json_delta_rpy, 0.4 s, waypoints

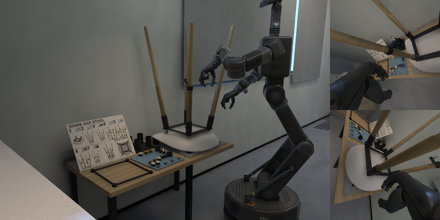R 270 -194 830, 11 -20 -97, 95 30 5, 28, tips 15 26 124, 24 68 125, 6 68 125, -10 40 66, -21 39 60. L 385 206 1050, -9 23 -97, -99 3 10, 33, tips 15 -23 124, 23 -71 125, 6 -70 125, -10 -40 66, -22 -40 59. Base. Camera 208 2007 1266, 24 -95 -21, -97 -25 0

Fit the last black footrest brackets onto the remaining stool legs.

{"right": {"position": {"x": 0.0, "y": 0.3, "z": 0.1}, "rotation": {"roll": -0.1, "pitch": 0.0, "yaw": 0.0}, "thumb": {"thumb_x": 0.1, "thumb_y": -0.2, "thumb_z": 0.0}, "index": {"index_x": 0.0, "index_y": 0.2, "index_z": 0.0}, "middle": {"middle_x": 0.0, "middle_y": 0.2, "middle_z": 0.1}, "ring": {"ring_x": 0.0, "ring_y": 0.0, "ring_z": -0.6}, "little": {"little_x": 0.5, "little_y": -0.1, "little_z": -0.6}}, "left": {"position": {"x": 0.0, "y": 0.3, "z": -0.1}, "rotation": {"roll": -0.1, "pitch": 0.0, "yaw": 0.0}, "thumb": {"thumb_x": 0.2, "thumb_y": 0.5, "thumb_z": -0.3}, "ring": {"ring_x": -0.1, "ring_y": -0.4, "ring_z": -0.6}, "little": {"little_x": 0.4, "little_y": 0.0, "little_z": -0.6}}, "base": {"forward": 14.0, "left": 95.6, "turn_left": -8.4}}
